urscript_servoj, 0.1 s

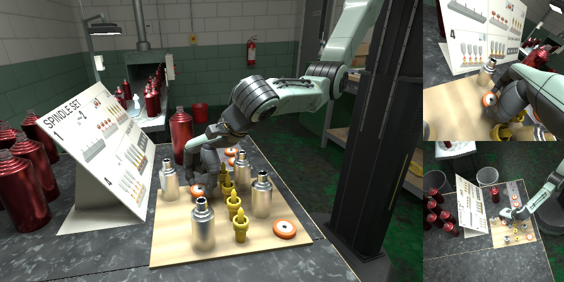R joints -28 41 59 -36 -91 93, 746 219 51, 15 10 -98, 43 -90 -2, 24, tips 19 26 149, 20 84 150, 8 53 86, -14 48 76. Torso joints 736. Base. Camera 849 704 391, -25 -88 -41, -96 29 -4
servoj([-0.4900, 0.7085, 1.0302, -0.6326, -1.5919, 1.6205])
rq_move(202)
set_thumb([0.019, 0.026, 0.149])
set_index([0.020, 0.084, 0.150])
set_middle([0.008, 0.053, 0.086])
set_ring([-0.014, 0.048, 0.076])
set_torso([0.736])
set_base([0.000, 0.000, 0.0000])

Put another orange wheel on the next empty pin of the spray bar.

servoj([-0.4784, 0.6573, 1.2170, -0.6343, -1.6634, 1.5537])
rq_move(235)
set_thumb([0.021, 0.051, 0.143])
set_index([0.023, 0.061, 0.144])
set_middle([0.008, 0.053, 0.083])
set_ring([-0.014, 0.049, 0.073])
set_base([0.000, 0.000, 0.0001])
